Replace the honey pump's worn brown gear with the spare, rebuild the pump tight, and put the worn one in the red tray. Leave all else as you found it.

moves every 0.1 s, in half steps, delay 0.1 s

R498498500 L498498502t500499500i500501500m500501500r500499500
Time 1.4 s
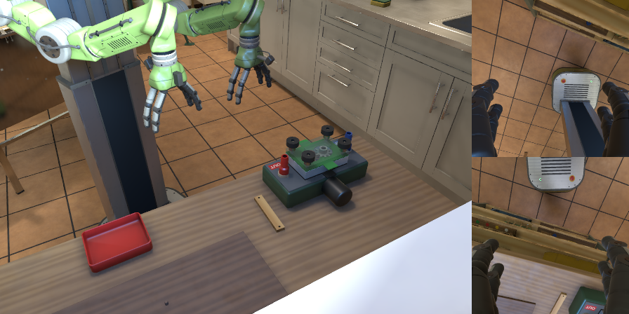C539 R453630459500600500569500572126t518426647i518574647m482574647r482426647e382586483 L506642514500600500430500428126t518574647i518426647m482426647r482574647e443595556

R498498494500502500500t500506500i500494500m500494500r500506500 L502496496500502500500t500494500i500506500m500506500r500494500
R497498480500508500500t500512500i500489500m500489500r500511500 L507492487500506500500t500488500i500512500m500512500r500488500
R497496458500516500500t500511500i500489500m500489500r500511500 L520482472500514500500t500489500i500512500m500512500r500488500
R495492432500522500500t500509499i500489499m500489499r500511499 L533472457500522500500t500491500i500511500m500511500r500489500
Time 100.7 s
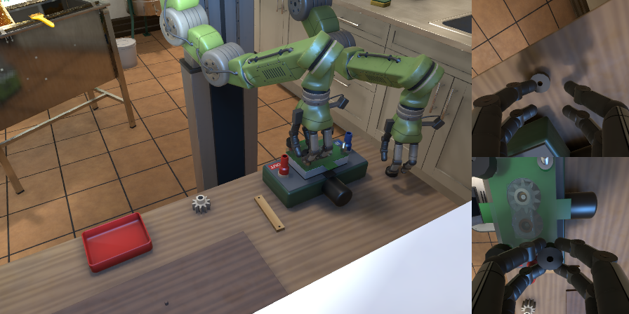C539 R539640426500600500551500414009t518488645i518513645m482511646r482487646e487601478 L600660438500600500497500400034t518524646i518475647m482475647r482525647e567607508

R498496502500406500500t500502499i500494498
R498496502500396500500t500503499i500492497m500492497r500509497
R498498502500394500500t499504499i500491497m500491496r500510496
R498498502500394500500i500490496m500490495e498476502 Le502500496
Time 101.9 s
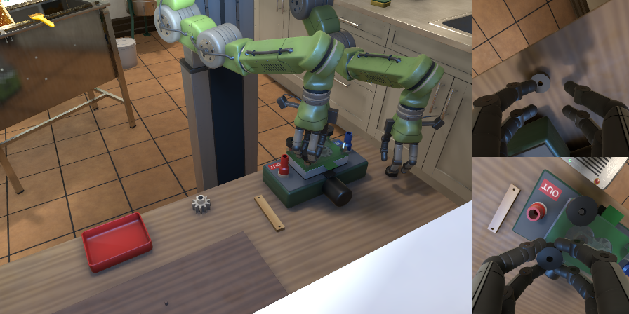C539 R540640426500600500531500595009t519488645i518513645m482510645r482487646e485590480 L600659438500600500497500400034t518524646i518475647m482475647r482525647e567608508

R498496500500394500500
R498496500500394500500
R498496500500394500500
R498496500500394500500
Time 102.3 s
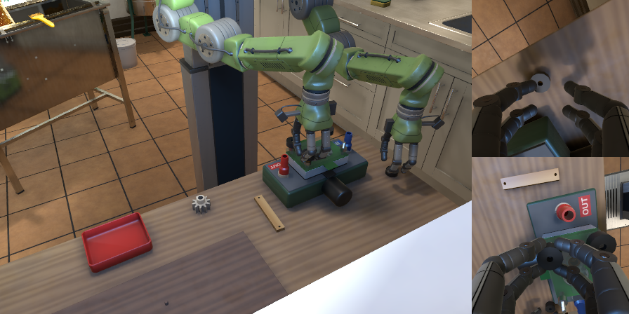C539 R539640426500600500454500589009t519488645i518513645m482510645r482487645e485586480 L600659438500600500497500400034t518524646i518475647m482475647r482525647e567607508

R498496500500394500500
R500496502500394500500
R500496502500394500500i500492497m500493497r500509496
R498498502500408500500t500501500i500497499m500497499r500504499
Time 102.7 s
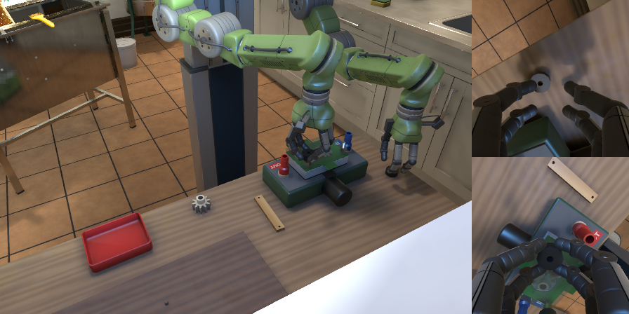C539 R539639426500600500404500529009t519488645i518513645m482510645r482487645e485583480 L600659438500600500497500400034t518524646i518475647m482475647r482525647e567607508

R498500502500426500500t500499500i500501500m500501500r500499500e502504498
R498500502500456500500t500499500r500499500
R498498502500482500500t500498500i500502500m500501500r500498500e502506498 Le500492498
Rt500498500i500502500m500502500r500498500
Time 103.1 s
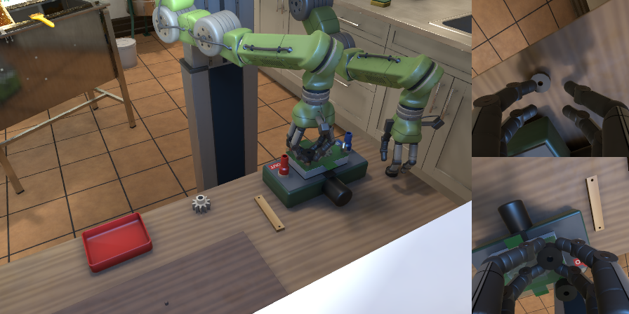C539 R539640426500600500401500484012t519487645i518514645m482512646r482485646e485583480 L600660438500600500497500400034t518524646i518475647m482475647r482525647e567608508

R498500502t500495500i500505500m500505500r500495500
Rt500489500i500511500m500515500r500489500
Rt500488501i500512501m500515501r500489501
Rm500511501r500491501
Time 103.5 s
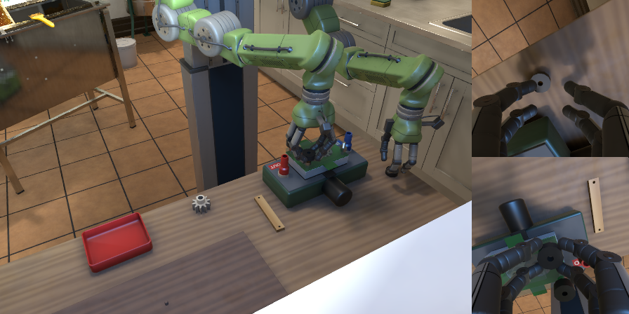C539 R539639426500600500401500483027t519479645i518521646m482521646r482479646e485583480 L600659438500600500497500400034t518524646i518475647m482475647r482525647e567607508

hold
Rt499498501
hold
R500498496r500499500
R501500486
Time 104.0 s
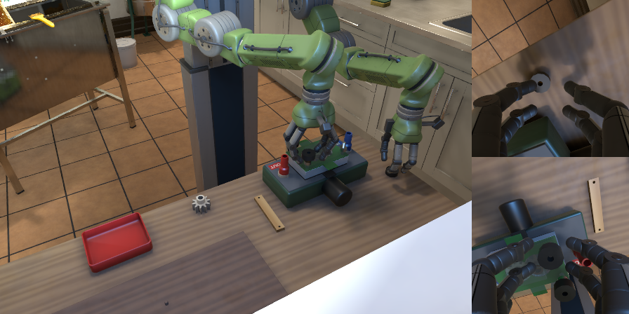C539 R539639426500600500401500483040t518472647i518528646m482528647r482472647e485583480 L600659438500600500497500400034t518524646i518475647m482475647r482525647e567607508

R501502482
R503502482
R501500488
hold
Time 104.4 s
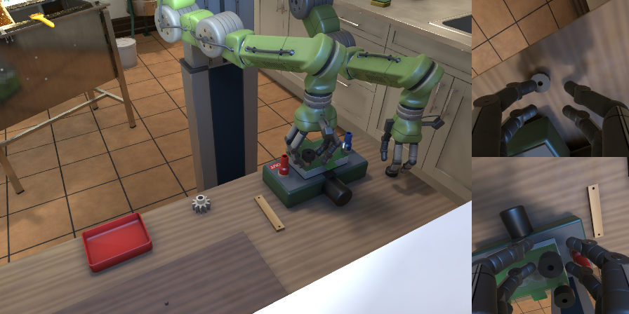C539 R540640422500600500401500483040t518472647i518528646m482528647r482472647e487583477 L600660438500600500497500400034t518524646i518475647m482475647r482525647e567607508

hold
Rt500502500i500499500m500498500r500502500
Rt500505500i500495500m500495500r500505500
Rt500505500
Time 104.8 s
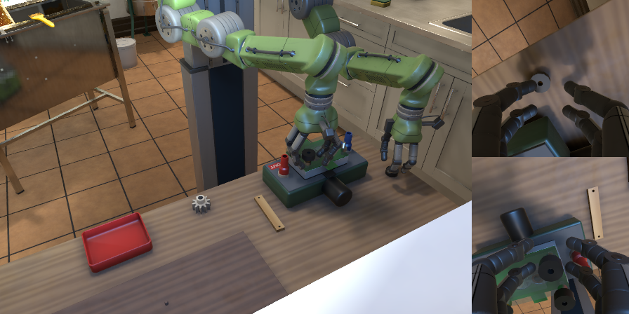C539 R540640421500600500401500483039t518473647i518528646m482527647r482472647e486583477 L600659438500600500497500400034t518524646i518475647m482475647r482525647e567607508

Rt500505500i500495500m500495500r500505500
Rt500505500i500495500m500495500r500505500
Rt500501500i500499500m500499500r500501500
Rt500503498i500495498m500494498r500506498
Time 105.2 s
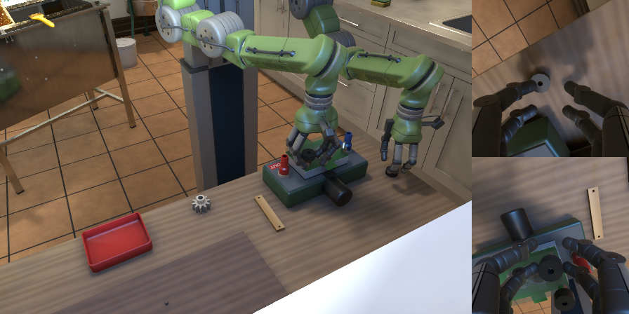C539 R540640421500600500401500483026t518479647i518522646m482523647r482477647e487583477 L600660438500600500497500400034t518524646i518475647m482475647r482525647e567607508

Rt500506497i500491497m500489496r500511496
Rt500508497i500489496m500487495r500514495
hold
Rm500488496
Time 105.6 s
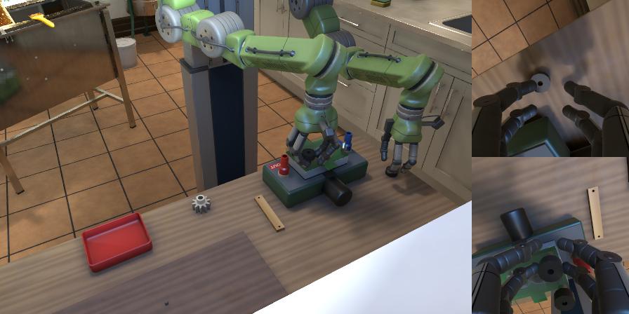C539 R540640421500600500401500483011t518485644i518513643m482521646r482478646e486583477 L600659438500600500497500400034t518524646i518475647m482475647r482525647e567607508

hold
hold
R500498502500490500500
R502496502500476500500
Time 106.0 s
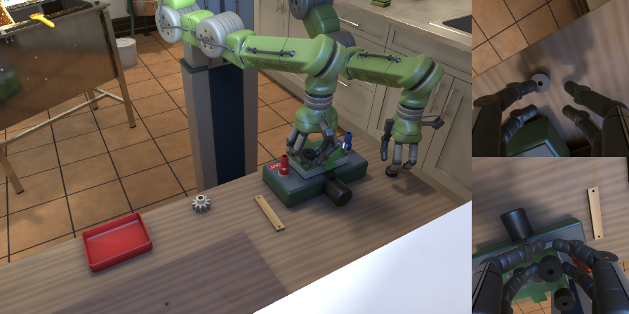C539 R540640421500600500402500480007t518487643i518510642m482521646r482478646e487583477 L600659438500600500497500400034t518524646i518475647m482475647r482525647e567607508

R504496504500466500500
R504496504500462500500
R504496504500462500500
R504494504500462500500
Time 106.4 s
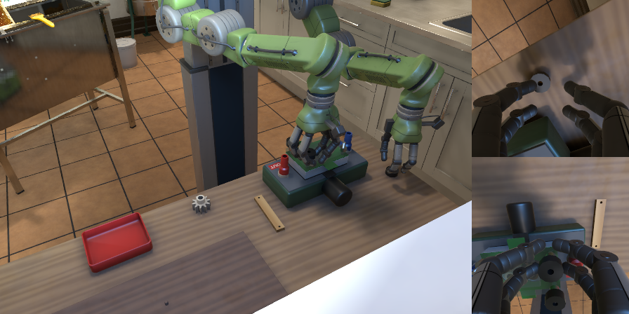C539 R542639422500600500411500455007t518487643i518510642m482521646r482479646e487581477 L600659438500600500497500400034t518524646i518475647m482475647r482525647e567607508

R502494506500462500500
R502496506500462500500
R502496506500462500500e504508498
R502496506500464500500 Le502500496
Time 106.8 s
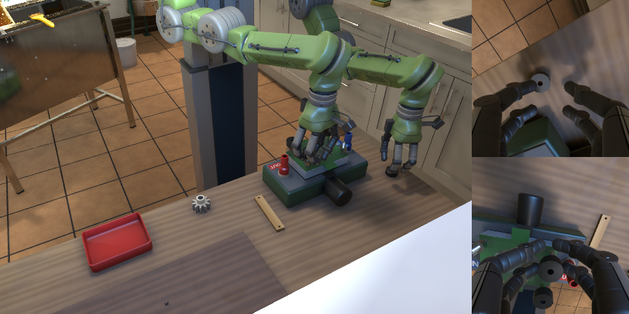C539 R543639423500600500427500431007t518487643i518510642m482521646r482478646e488581477 L600659438500600500497500400034t518524646i518475647m482475647r482525647e567608508

R500496504500476500500
hold
R498500502
hold
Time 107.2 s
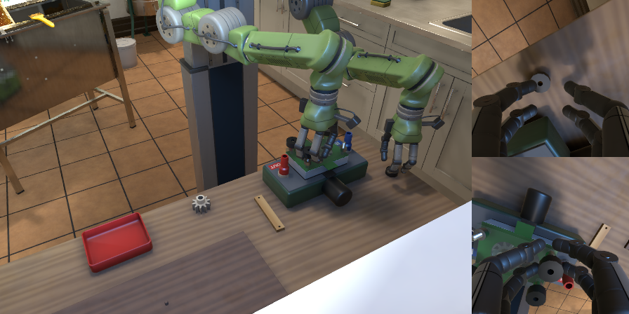C539 R543638423499600500435500424007t518487643i518510642m482521646r482478646e488580477 L600659438500600500497500400034t518524646i518475647m482475647r482525647e567607508

hold
R498496500 L498496502
R498486502 L498488502500504500500
R492474501500502500500 L494474502500508500500
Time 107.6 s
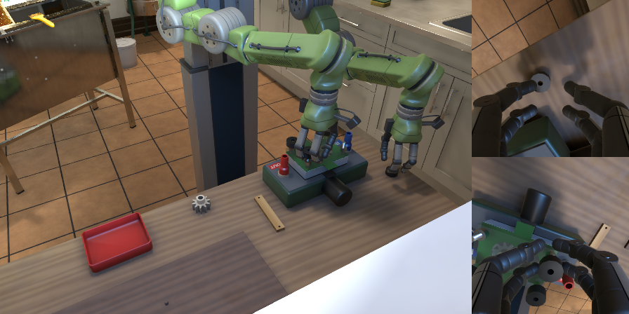C539 R543637423500600500435500424007t518487643i518510642m482521646r482478646e488580477 L600659438500600500496500400034t518524646i518475647m482475647r482525647e567607508

R467472490500510500500e486500497 L490452505500512500500e500496496
R438476478500522500500 L484430507500518500500
R414488470500530500500 L478412508500526500500
R401496465500534500500 L473406510500530500500
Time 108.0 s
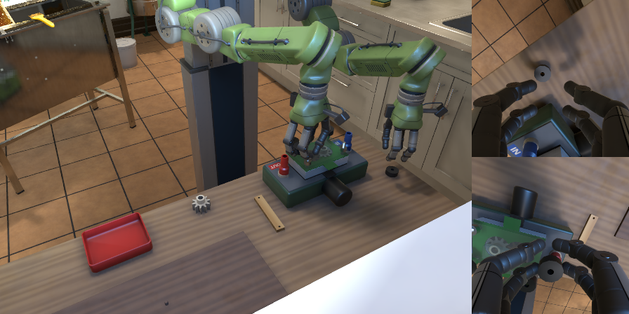C539 R532633418500600500425500434007t518487643i518510642m482521646r482478646e482580478 L597645439500600499482499402034t518524646i518475647m482475647r482525647e566605507

R401512467500536500500 L455418517500532500500
R407526467500536500500 L438436525502532500500
R416546470500536502500e471554494 L420460530502532500500e458454535
R424562474500536502500e476558496 L410482535502532500500
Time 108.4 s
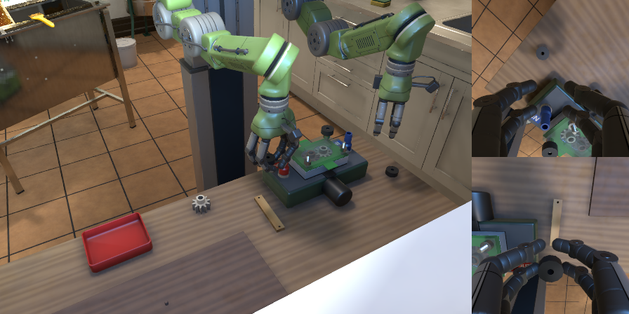C539 R512639411500600500410500457007t518487643i518510642m482521646r482478646e474586478 L585631444501600499460499408034t518524646i518475647m482475647r482525647e560597512

R430572475498536500500 L404496535502530502500
R432578475498534500500 L404500533502528502500
R436578479498534500500 L412500533500526502500
R442574480498532500500 L424500530500522502500
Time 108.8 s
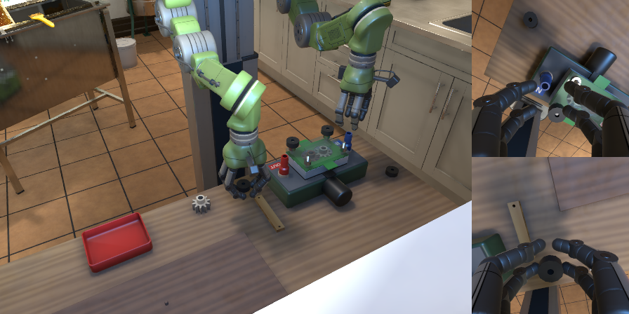C539 R497655405500600500402500482007t518487643i518510642m482521646r482478646e469596477 L565631451501600499441499419034t518524646i518475647m482475647r482525647e551597522

R461564487498520500500 L445500522502516502500
R481554493498510502500 L467500514502510500500
R494540498 L484500507
R500528502
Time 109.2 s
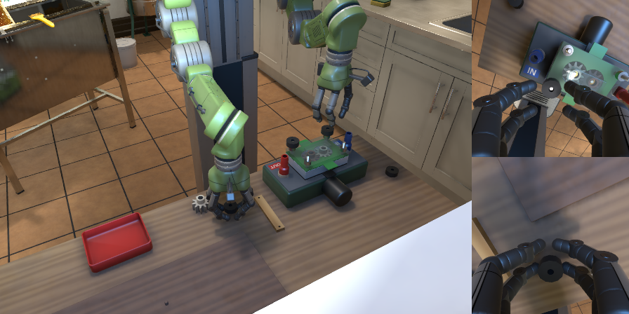C539 R491668403500600500400500492007t518487643i518510642m482521646r482478646e467600476 L556631454501600500435500424034t518524646i518475647m482475647r482525647e548596525

R502514504 L500500502500500502500
hold
hold
hold
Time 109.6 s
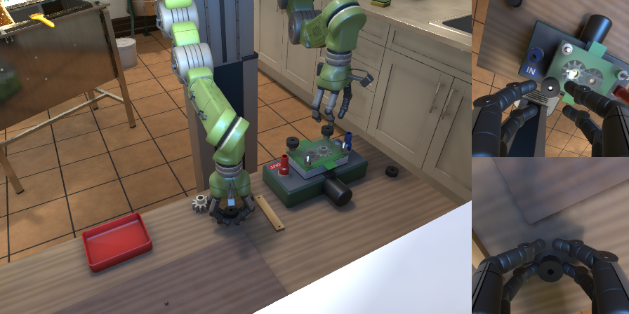C539 R491670403499600500400499492007t518487643i518510642m482521646r482478646e467601476 L556631453500600500435500424034t518524646i518475647m482475647r482525647e548596525

hold
hold
L502500502
R502496502
hold
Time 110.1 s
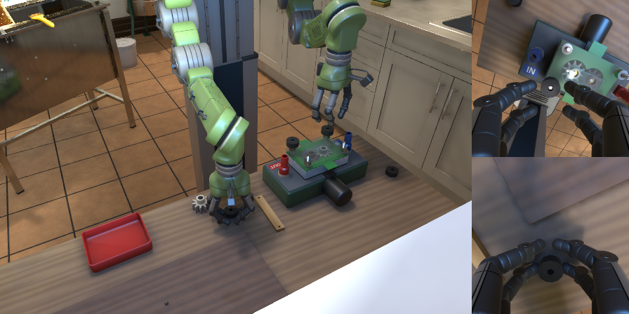C539 R491670403499600500400499492007t518487643i518510642m482521646r482478646e467601476 L557631453500600500435500424034t518524646i518475647m482475647r482525647e548596525

hold
L500500504
hold
L500504502
Re500502498 L498514502e500504502
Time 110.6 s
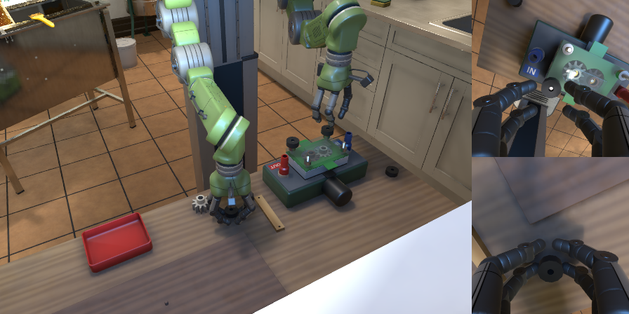C539 R491669403499600500400499492007t518487643i518510642m482521646r482478646e467601476 L557631454500600500435500424034t518524646i518475647m482475647r482525647e548597525

L498526502
L498534502
L498534502
L500528504
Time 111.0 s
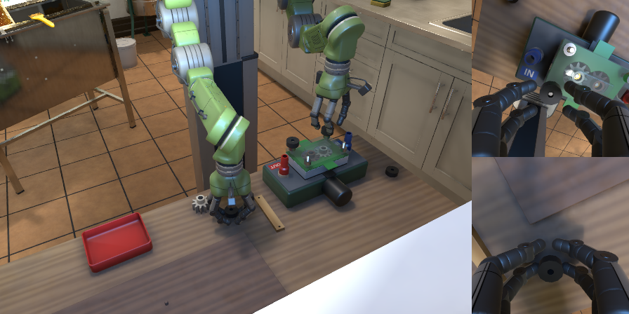C539 R491669403499600500400499492007t518487643i518510642m482521646r482478646e467601476 L556638454500600500435500424034t518524646i518475647m482475647r482525647e548601526

L500518502
hold
hold
hold
L500500504t500495500i500506500m500505500r500494500
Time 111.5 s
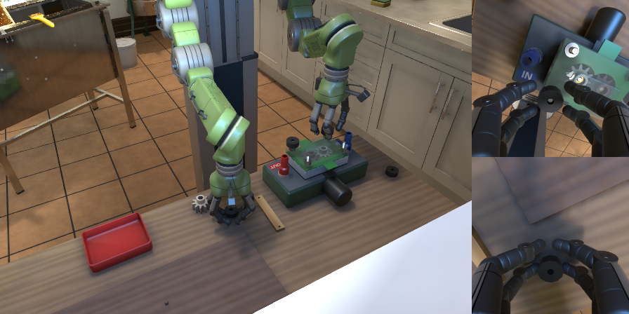C539 R491669403499600500400499492007t518487643i518510642m482521646r482478646e467601476 L556641453500600500435500424034t518524646i518475647m482475647r482525647e548603527

Lt500489500i500512500m500511500r500488500
Lt500492500i500509500m500509500r500492500
Lt500496499i500507498m500506498r500493498
Lt500499500i500502500m500502500r500497500
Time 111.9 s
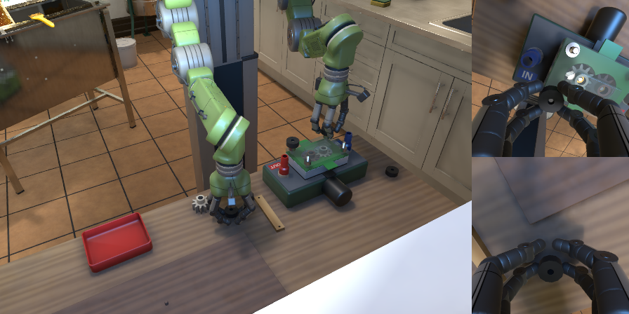C539 R491669403499600500400499492007t518487643i518510642m482521646r482478646e467601476 L556641454500600500435500424014t518516646i518485646m482484646r482515646e548603527

Li500502500m500501500r500498500
Lt500496499i500506498m500505499r500494498
Lt500495498i500507497m500507498r500493497
Lt500497499i500505498m500505499r500495498
Lt500497499i500505498m500504499r500494498
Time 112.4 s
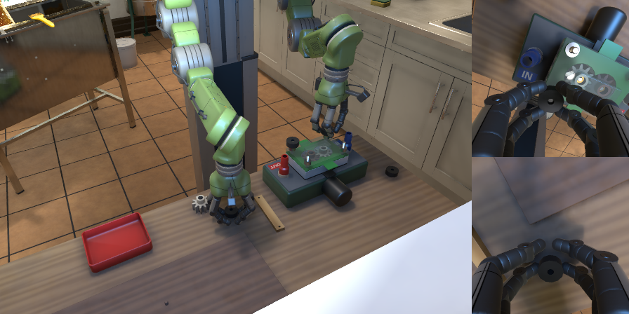C539 R491669403499600500400499492007t518487643i518510642m482521646r482478646e467601476 L556641454500600500435500424009t518513646i518488645m482488645r482513646e548603527

Lt500496499i500506498m500505498r500493497
Li500507497r500492497
Li500507498
R500500502 L500498502500486500500t500496498
L500498502500460500500
R500500502t500498501i500502501m500490497r500511497 L500498502500432500500i500506498
R500500502t500492502i500509503m500497499r500503499 L500498502500408500500m500506498r500494498
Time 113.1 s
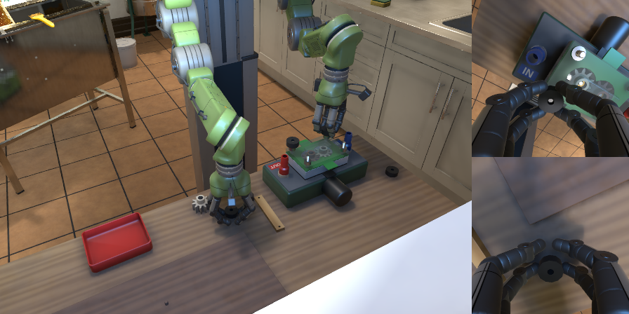C539 R491670403499600500400499492007t518487644i518510642m482521646r482478646e467601476 L556641454500600500459500409009t519513646i518489646m482487645r482512646e548601527

Rt500486503i500517504m500506501r500495500 L500498502500394500500
Rt500485502i500518503m500509500r500492500 L500498502500392500500m500507497r500493497
Rm500509501r500491501 L500498502500392500500t500495498i500508497m500508497r500492497
Rm500505501r500494501 L500498502500390500500t500494498i500509496m500509496r500491496
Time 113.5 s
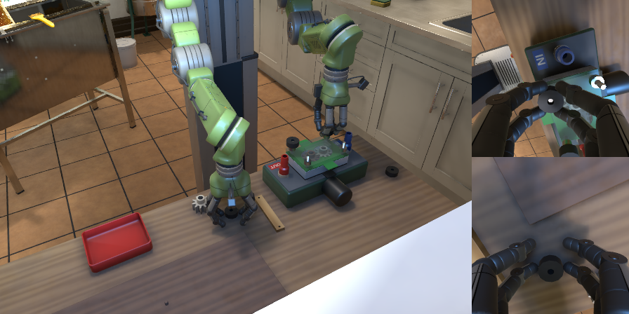C539 R491670403499600500400499492040t518471646i518528646m482528646r482472646e467601476 L556641454500600500536500407009t519513645i518489646m482487645r482512646e548597528

Rm500502500r500498500 L500498502500390500500t500493498m500510496r500490496
L500498502498390500500
L500496504498392500500e500488502
L500496504500392500500i500510496e500500498
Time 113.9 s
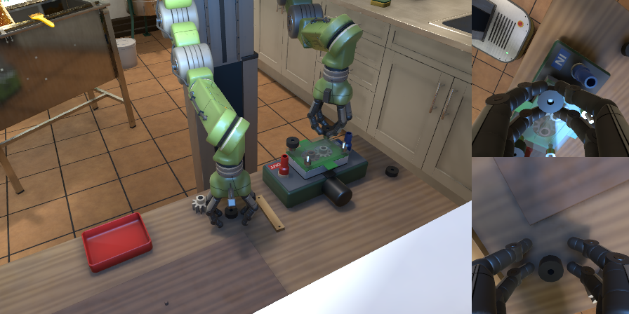C539 R491670403499600500400499492044t518470646i518530646m482530646r482470646e467601476 L556641454500600500593500463008t519512646i518489645m482488645r482512646e548593529

L500498502500390500500e502504496
L500498504500390500500
L500496504500392502500e502494498
Re500496498 L500498502500392500500e502504496
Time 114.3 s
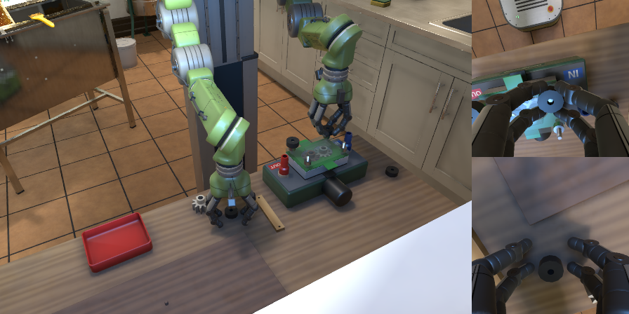C539 R491670403499600500400499492044t518470646i518530646m482530646r482470646e467602476 L556641454500600500591500542007t519512646i518489646m482488645r482512646e548592529

L500498504500390500500e500506498
L500496504498390500500e500502498
L500498504498390500500e500500498
L500498504500390500500e500498498
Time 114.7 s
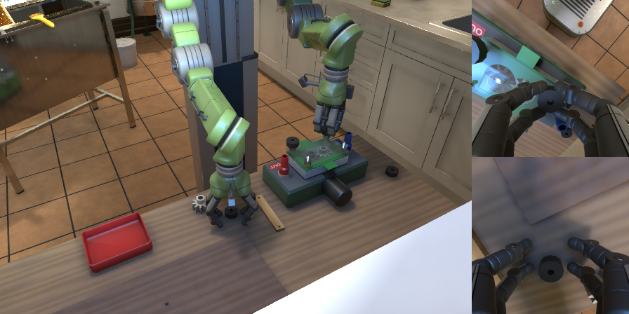C539 R491670403499600500400499492044t518470646i518530646m482530646r482470646e467601476 L556641454500600500531500595007t519512646i518489646m482488645r482512646e548593529

L500496504500390500500e502498496
L500498502500392500500e502502498
L500498502498392500500
L500496504498390500500e500496500
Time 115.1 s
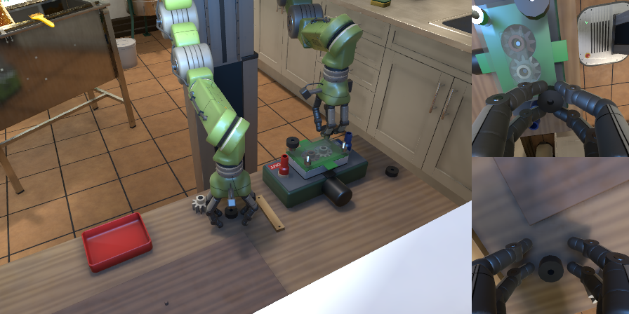C539 R491670403499600500400499492044t518470646i518530646m482530646r482470646e467601476 L556641453500600500453500588007t519512646i518489646m482488645r482512646e548592529

L500498504500390500500e502500498
L500498502500390500500e502500496
L500496504500390500500e502502496
L500496504500392500500
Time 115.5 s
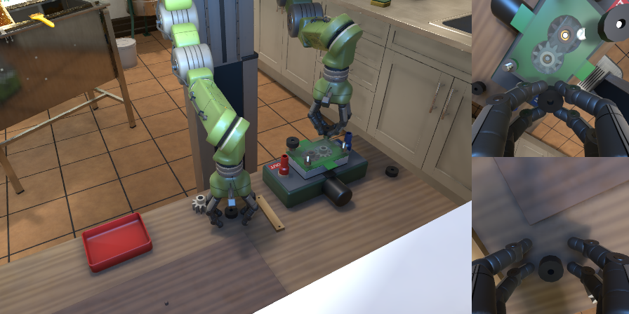C539 R491670403499600500400499492044t518470646i518530646m482530646r482470646e467602476 L556641454500600500403500525008t519512646i518489646m482488645r482511646e548593529

L500498502500402500500t500497499i500505498m500505498r500496499
L500498504498418500500t500499500i500501500m500501500r500499500
L500498504498444500500t500501500i500499500m500499500r500501500
L500498502500474500500t500502500i500498500m500498500r500501500
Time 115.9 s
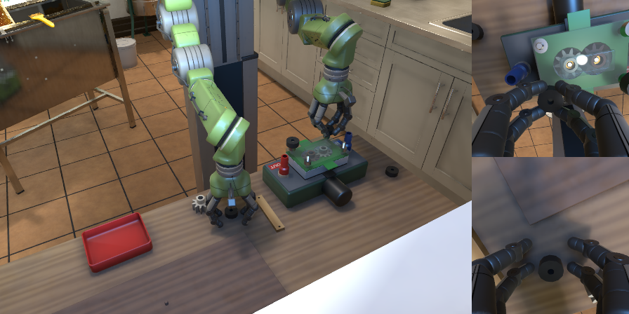C539 R491670403499600500400499492044t518470646i518530646m482530646r482470646e467602476 L556640454500600500406500466010t519513646i518488646m482487646r482513646e548589530

Lt500502500i500498500m500498500r500502500
Lt500503500i500497500m500497500r500503500
Lt500505500i500493500m500494500r500507500
R500494502 L500500504500510500500t500505500i500493500m500494501r500508500
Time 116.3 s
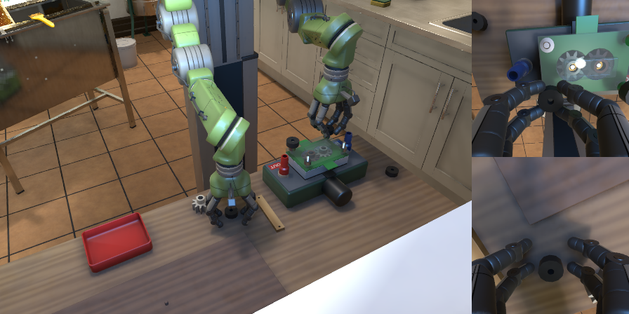C539 R491670403499600500400499492044t518470646i518530646m482530646r482470646e467602476 L556640454500600500407500463017t519517646i518484646m482484646r482516646e548589530

R500486502e500496498 L500500504500536500500r500505500e500516496
R500474502 L500498502500564500500
R498460504 L500498502500586500500
R500454502 L500498502500600500500
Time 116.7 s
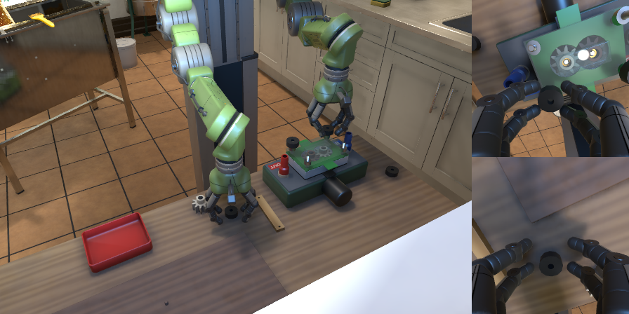C539 R491665403500600499400499492044t518470646i518530646m482530646r482470646e467600477 L556640454500600500400500505025t519520646i518479646m482479647r482521646e548592529

R500464502 L500500502500606500500
R500476502 L500498502500608500500
L500500502500608500500
L500500502500608500500
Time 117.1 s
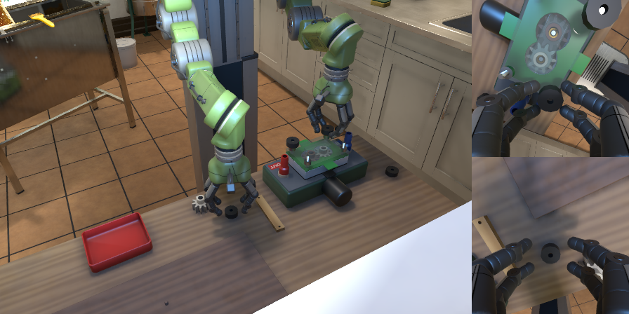C539 R491659403500600500400500492044t518470646i518530646m482530646r482470646e467598477 L556640454500600500434500575025t519520646i518479646m482479647r482521646e548595528

L500500502500608500500
L500498504500608500500
L498498504500608500500
L500498502500608500500e500504498
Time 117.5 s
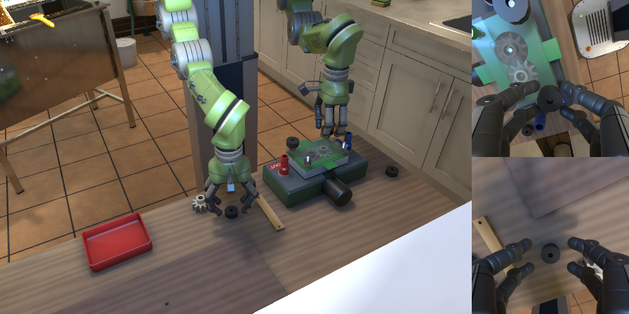C539 R491659403499600500400499492044t518470646i518530646m482530646r482470646e467598477 L556640454500600500509500600025t519520646i518479646m482479647r482521646e548599528

L500500502500608500500
L500500502500606500500e500500496
L500500502500606500500
Re500500498 L500498502500608500500e500498498
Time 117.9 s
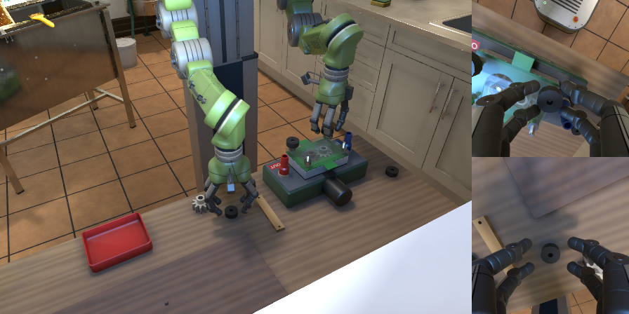C539 R491659403499600500400499492044t518470646i518530646m482530646r482470646e467598477 L556640454500600500578500562025t519520646i518479646m482479647r482521646e548599527

L500498502500608500500
L500498502500608500500
L498500502498608500500
L500500502498608500500
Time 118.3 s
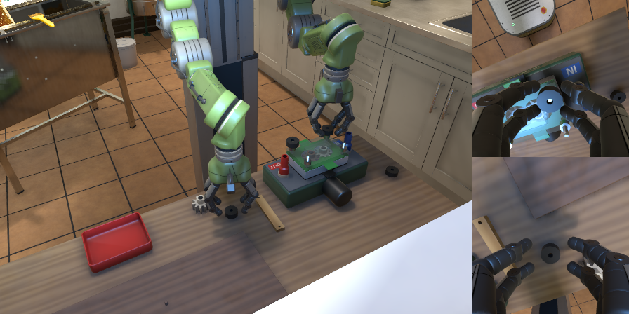C539 R491659403499600500400499492044t518470646i518530646m482530646r482470646e467598477 L556640453500600500599500486025t519520646i518479646m482479647r482521646e548601527

L500500504500608498500
L500498504500608498500
L498498502500608500500
L500498502500606500500t499496500i500503500m500504500r500496500
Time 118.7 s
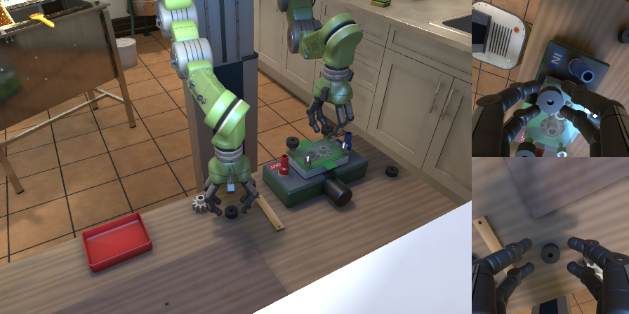C539 R491659403499600500400499492044t518470646i518530646m482530646r482470646e467598477 L556640454500600500558500419025t519520646i518479646m482479647r482521646e548605526

L500498502500606500500i500504500m500505500
L500500502500600500500t500496500m500505500r500496500
L500500502500584500500t500496500i500504500m500505500r500496500
L500498504500562500500i500504500r500496500
